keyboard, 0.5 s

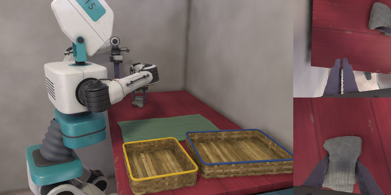R -50 457 1361, 4 94 34, 99 0 -11, 56. L -210 322 1474, 0 100 0, 46 0 -89, 5. Base. Camera 474, 0 30 95, 100 0 0

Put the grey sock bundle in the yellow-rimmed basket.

R> x20 L> z2
